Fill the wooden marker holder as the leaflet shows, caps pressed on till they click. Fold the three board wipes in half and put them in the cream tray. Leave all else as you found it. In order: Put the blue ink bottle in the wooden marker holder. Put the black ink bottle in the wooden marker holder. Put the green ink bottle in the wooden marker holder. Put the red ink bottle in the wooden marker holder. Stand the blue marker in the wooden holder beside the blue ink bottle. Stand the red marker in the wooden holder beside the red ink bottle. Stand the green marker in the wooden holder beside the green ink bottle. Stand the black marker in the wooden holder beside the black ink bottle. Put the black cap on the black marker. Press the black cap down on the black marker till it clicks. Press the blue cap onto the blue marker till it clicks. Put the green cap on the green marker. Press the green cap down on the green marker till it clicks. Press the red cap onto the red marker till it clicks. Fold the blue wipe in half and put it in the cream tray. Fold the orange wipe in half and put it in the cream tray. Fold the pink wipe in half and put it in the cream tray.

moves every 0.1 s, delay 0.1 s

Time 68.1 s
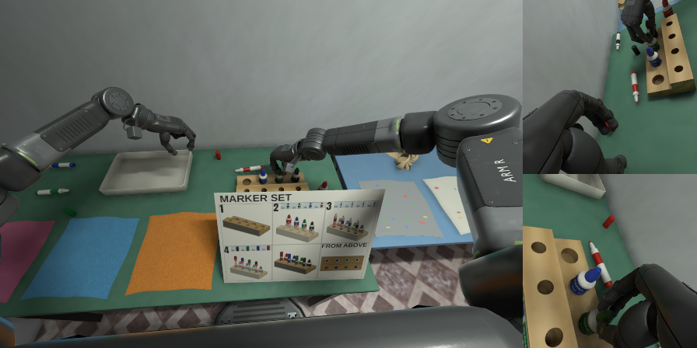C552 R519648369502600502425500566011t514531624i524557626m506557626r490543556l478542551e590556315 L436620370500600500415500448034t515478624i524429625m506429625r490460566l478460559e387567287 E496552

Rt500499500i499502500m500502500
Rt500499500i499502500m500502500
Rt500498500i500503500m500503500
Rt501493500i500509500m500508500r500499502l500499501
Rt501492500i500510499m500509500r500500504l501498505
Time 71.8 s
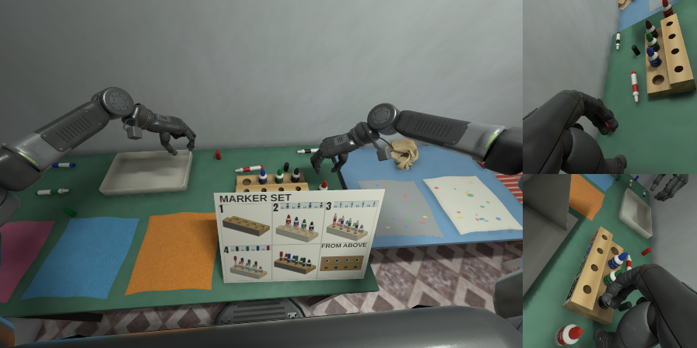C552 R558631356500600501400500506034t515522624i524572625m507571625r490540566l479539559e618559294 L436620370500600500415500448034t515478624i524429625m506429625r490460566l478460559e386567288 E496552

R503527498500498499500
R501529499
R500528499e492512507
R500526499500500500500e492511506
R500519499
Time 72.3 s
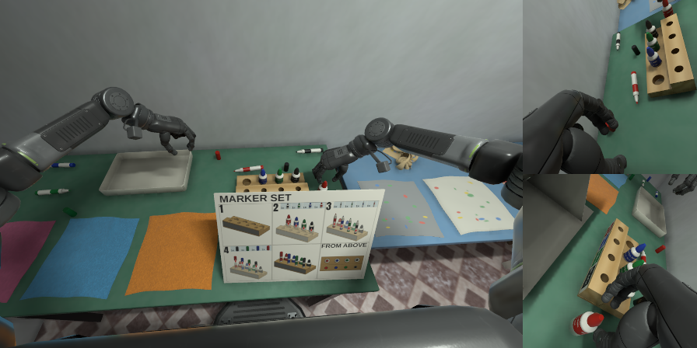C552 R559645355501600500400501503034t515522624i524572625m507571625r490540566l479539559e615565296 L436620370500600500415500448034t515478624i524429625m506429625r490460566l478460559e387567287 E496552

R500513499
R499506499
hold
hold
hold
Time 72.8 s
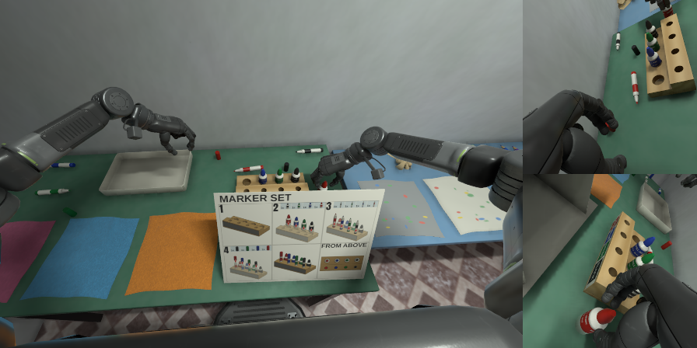C552 R559650355501600500400501503034t515522624i524572625m507571625r490540566l479539559e614567296 L436620370500600500415500448034t515478624i524429625m506429625r490460566l478460559e387567287 E496552

hold
Rt500505500i500496500m500497500
Rt500506500i500495500m500496500
Rt500506500i500495500m500496500
Rt500505500i500495500m500496500
Rt500505500i500495500m500496500
Rt500504500i500495500m500496500
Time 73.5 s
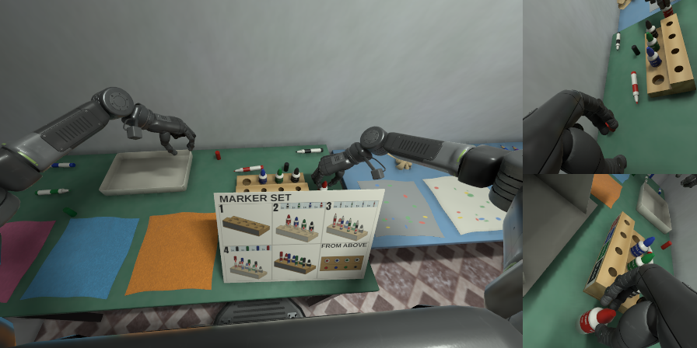C552 R559650355501600500400501503019t515530625i524564625m507565625r490540566l479539559e614567296 L436620370500600500415500448034t515478624i524429625m506429625r490460566l478460559e387567287 E496552

Rt500505500i500495500m500496500
Rt500505500i500495500m500496500
Rt500500499i500495500m500496500
Rt500503499i500498500m500499500
Rt501510496i499496498m499497498r500500498l500500499
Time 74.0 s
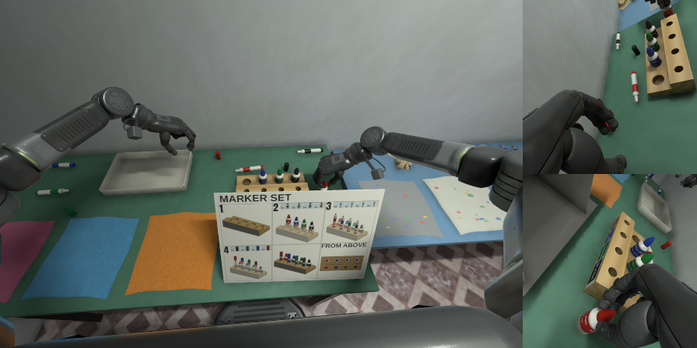C552 R559650355501600500400501503014t515531625i524559626m507561625r490540566l479539559e614567296 L436620370500600500415500448034t515478624i524429625m506429625r490460566l478460559e387567287 E496552

Rt502518494i498495497m499495497r500500497l500500497
Rt502519494i498493497m499493497
Rt502517495i498492497r500500497
Rt502515495i499491497r500500497l501501498
Rt501515495l501501498
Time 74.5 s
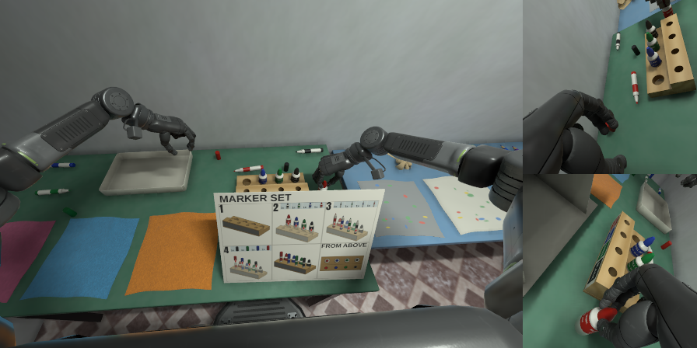C552 R559650355501600500400501503011t515535624i524560625m506562625r490540562l479539556e614567296 L436620370500600500415500448034t515478624i524429625m506429625r490460566l478460559e387567287 E496552

Rr500500497l501501498
Rl500500498
Rm500492497r500501497l500500498
hold
Rr500501498l500501498
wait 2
R499495499r499501499l500501499
R499490499
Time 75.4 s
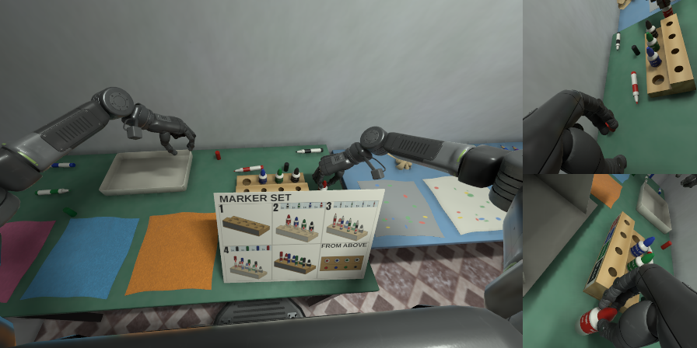C552 R559650355501600500400501503010t515535624i524560625m506562625r490541557l478541552e614567296 L436620370500600500415500448034t515478624i524429625m506429625r490460566l478460559e387567287 E496552

R500481499
R500473499
R500465499
R500461499e507481496
R500460499e505480498
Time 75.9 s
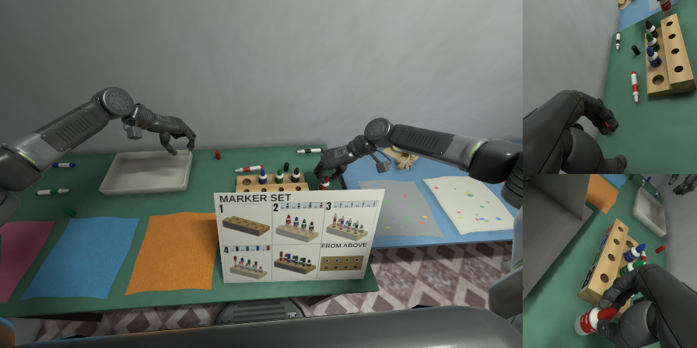C552 R559638355501600500400501503010t515535624i524560625m506562625r490542556l478542551e617561294 L436620370500600500415500448034t515478624i524429625m506429625r490460566l478460559e386568287 E496552

R499460499
R499459499
R497462499
R492467500500502500500
R484476501500505500500
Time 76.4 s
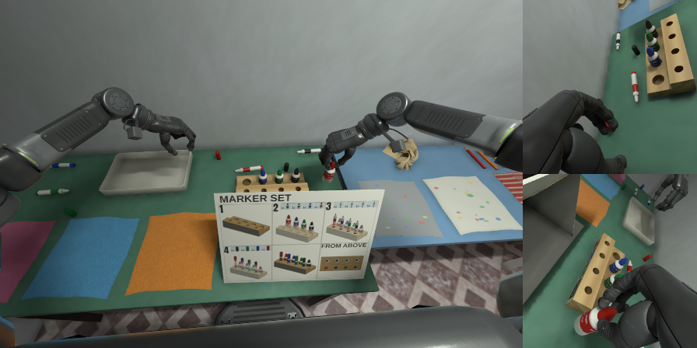C552 R559620356501600500400501503010t515535624i524560625m506562625r490542556l478542551e619554292 L436620370500600500415500448034t515478624i524429625m506429625r490460566l478460559e387568287 E496552

R474485503500507500500e493491509
R466493504500509500500e489493513
R462498505500510500500e486492514
R460499505500511500500
R461499505500511500500
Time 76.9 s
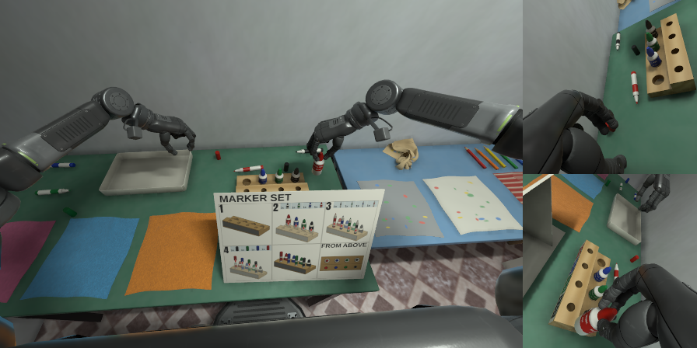C552 R544615358501600500401501517010t515535624i524560625m506562625r490542556l478542551e614549298 L436619370500600500415500448034t515478624i524429625m506429625r490460566l478460559e387567287 E496552

R460499504500511501500
R461499504500511501500
R461499505501510500500e476489518
R461499505501510500500
R461499505501511500500
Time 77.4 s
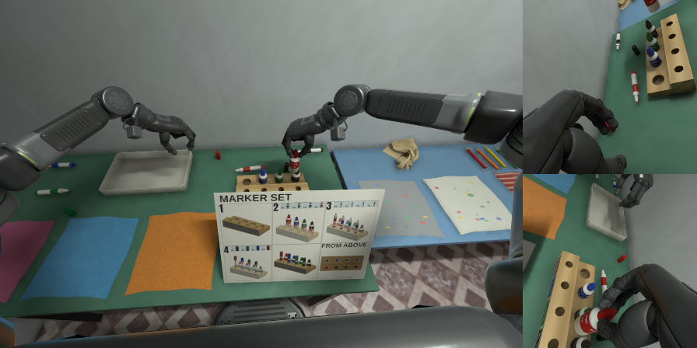C552 R525615361501600500406501534010t515535624i524560625m506562625r490542556l478542551e603545307 L436619370500600500415500448034t515478624i524429625m506429625r490460566l478460559e386567287 E496552

R461498505500511500500
R461499505500511500500
R461500505500511500500e465486516
R462499504501511501500e463486515
R462498505501511501500e461485513
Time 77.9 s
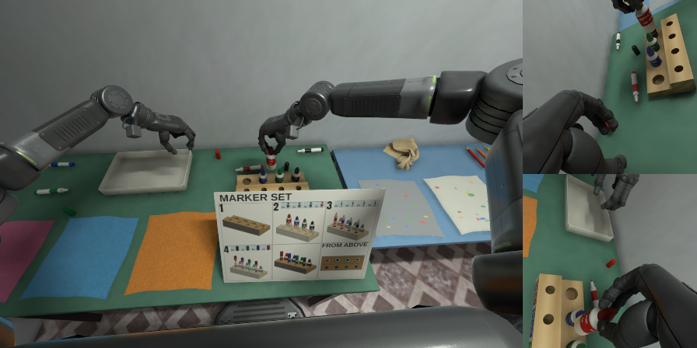C552 R506615364501600499414501551010t515535624i524560625m506562625r490542556l478542551e587539315 L436619370500600500415500448034t515478624i524429625m506429625r490460566l478460559e387567287 E496552

R463501504500511500500t501514496i498491497m500491496r500501499
R465503504500510500500
R470508503500509500500
R480517502501506500500
R488525501501504500500
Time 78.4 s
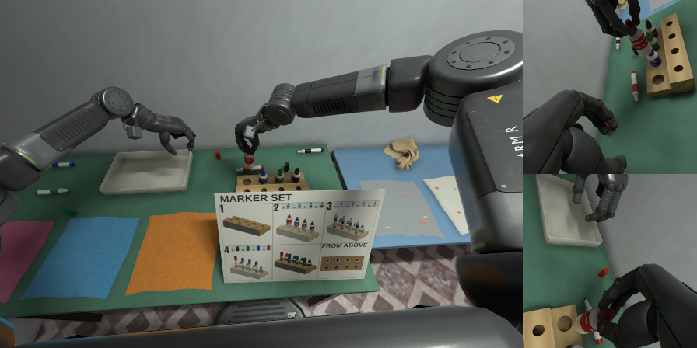C552 R489618366501600499424501565010t515534624i524559625m506561625r490543556l478542551e571537319 L436620370500600500415500448034t515478624i524429625m506429625r490460566l478460559e387567287 E496552

R496532500
R499535499e490522504
R502535499t501516494i498492497m500493496e491520503
R501530499
R501522499
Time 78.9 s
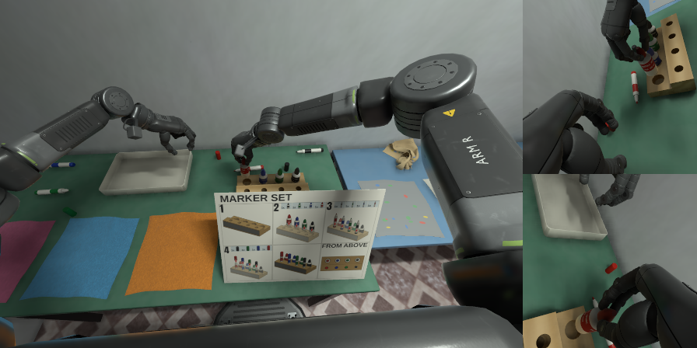C552 R487634367501600499425501566010t515534624i524559625m506561624r490543556l478542551e566547321 L436619370500600500415500448034t515478624i524429625m506429625r490460566l478460559e387567287 E496552

R501513499e499515501
R501505499e501511500
hold
hold
hold
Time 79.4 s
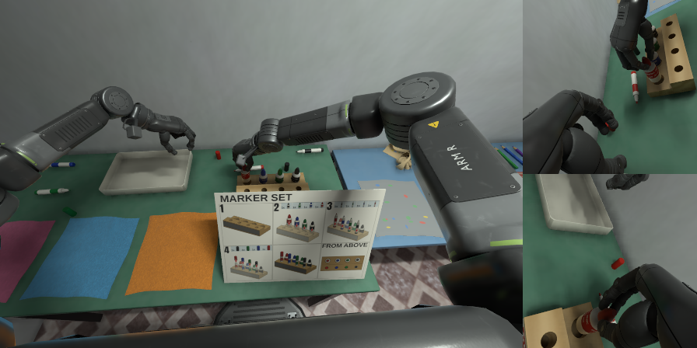C552 R487639367501600500425501566010t514535624i524559625m506561624r490543556l478542551e566551321 L436619370500600500415500448034t515478624i524429625m506429625r490460566l478460559e387567287 E496552

hold
hold
hold
R502498498
hold
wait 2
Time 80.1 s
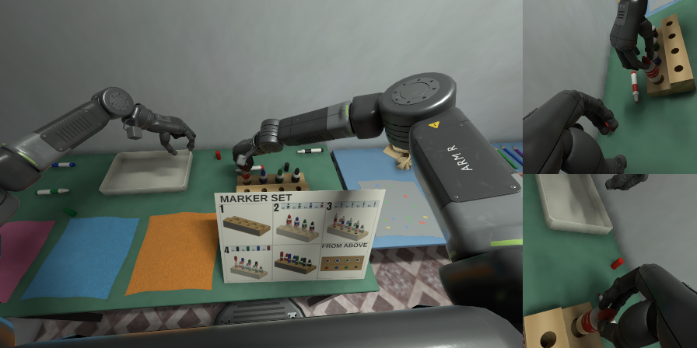C552 R487639367501600500425501566010t514535624i524559625m506561624r490543556l478542551e566551321 L436620370500600500415500448034t515478624i524429625m506429625r490460566l478460559e387567287 E496552

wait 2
R501500498
R502502498
R502503497
R502504497
R502504497
R502505498
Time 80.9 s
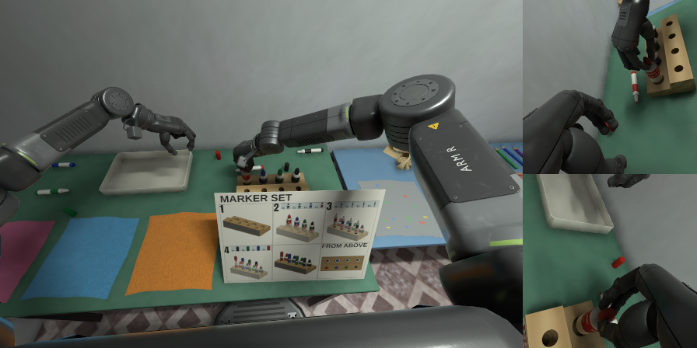C552 R487641366501600500425501566010t514535624i524559625m506561624r490543556l478542551e567552321 L436620370500600500415500448034t515478624i524429625m506429625r490460566l478460559e387567287 E496552

R501505499
R501505499
R501505499
R501505498
R501505498
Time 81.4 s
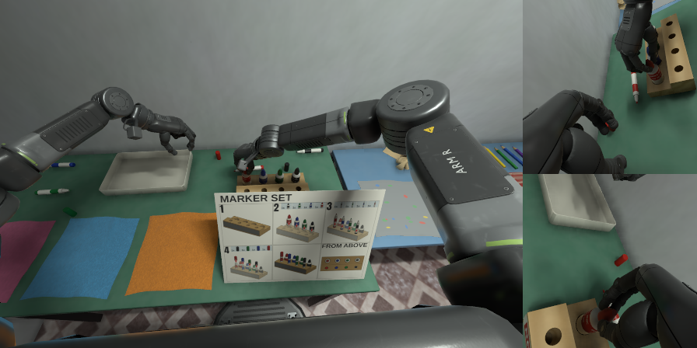C552 R488644366501600500425501566010t514535624i524559625m506561624r490543556l478542551e566554321 L436620370500600500415500448034t515478624i524429625m506429625r490460566l478460559e387567287 E496552

R501505498t503515495i498491497m500493497
R501505499
R500505499
R501505499
R501504499e502510499
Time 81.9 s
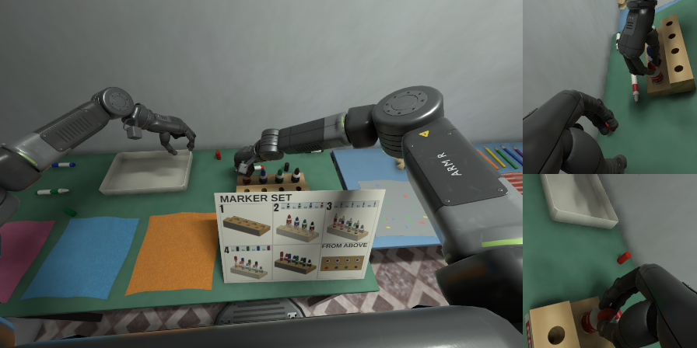C552 R487647366501600500425501566011t515534624i524559625m506561624r490543556l478542551e565557321 L436620370500600500415500448034t515478624i524429625m506429625r490460566l478460559e387567287 E496552

R501504499e502512499
Re502509499
R501498498e499498500
hold
R501499499
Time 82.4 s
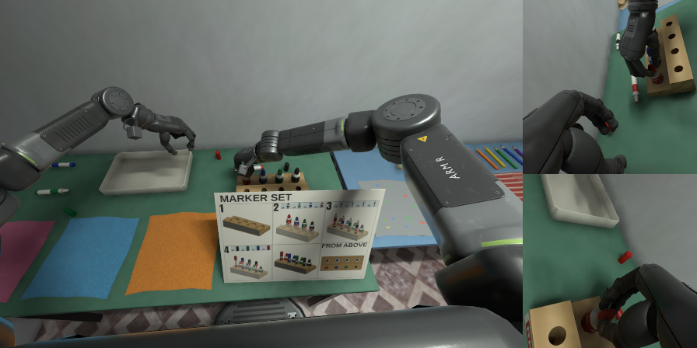C552 R487648366501600500425501566011t515534624i524559625m506561624r490543556l478542551e566558321 L436619370500600500415500448034t515478624i524429625m506429625r490460566l478460559e387567287 E496552

hold
hold
hold
Rt501511497i499494498m500495499
Rt500503499i500498499m500499499
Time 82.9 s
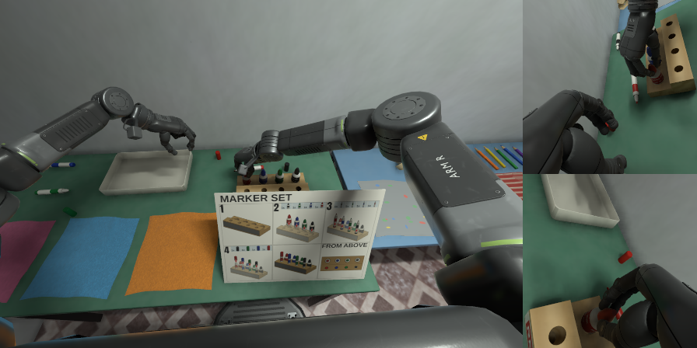C552 R487648366501600500425501566011t515534624i524559625m506561624r490543556l478542551e566558321 L436620370500600500415500448034t515478624i524429625m506429625r490460566l478460559e387567287 E496552

Rt500499500i500501500m500501500
Rt500499500i500502500
Rt500498500i500502500m500502500
Rt500498500i500502500m500502500
Rt500493500i500507500m500507500r500499502l500499501
Rt500493500i500507500m500508501r500499504l501498503
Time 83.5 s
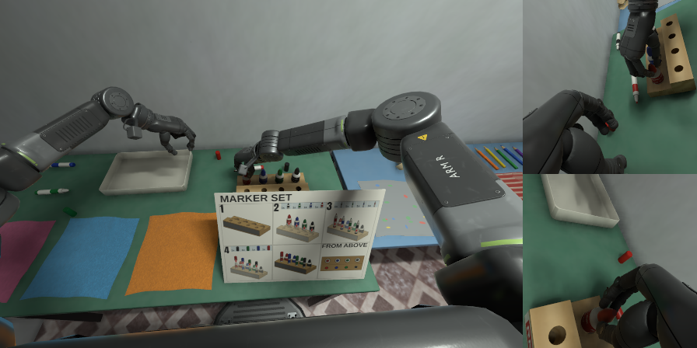C552 R488648366501600500425501566017t515531624i524562625m506564624r490543556l478542551e566558321 L436620370500600500415500448034t515478624i524429625m506429625r490460566l478460559e387567287 E496552

Rm500506501l501498506
Rm500501501r500499506l500500504
Rl500499503
Rr500500503l500500502
Rr500500502
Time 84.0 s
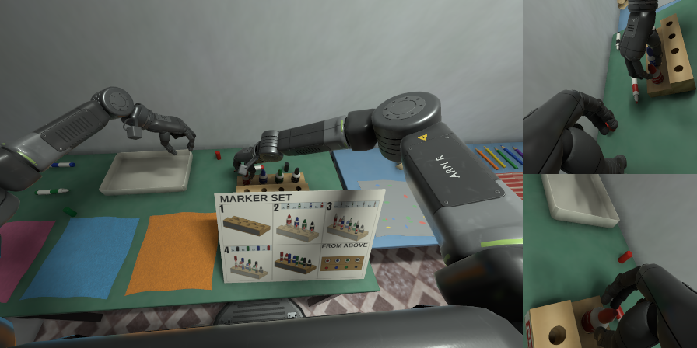C552 R488648366501600500425501566029t514525624i524569625m506570625r490541563l478540557e566558321 L436620370500600500415500448034t515478624i524429625m506429625r490460566l478460559e387567287 E496552

Rr500500502l501500502
hold
Rr500500502
R501497498r500499501l500500501
R501493498
R501487499
R501480499
